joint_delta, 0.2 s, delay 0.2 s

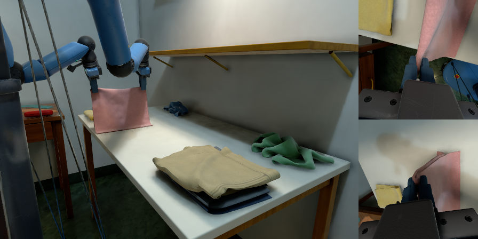R joints -4 22 89 5 -90 56, 639 -160 208, 35 11 -93, -71 -61 -34, 9. L joints -32 7 111 -17 -103 -25, 479 37 209, 35 11 -93, -71 -61 -35, 10. Torso joints 772. Base. Camera -587 -565 350, 96 16 -25, 16 -99 0

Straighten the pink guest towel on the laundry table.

R462544459491546525496 L552508522487521451496 B500500500
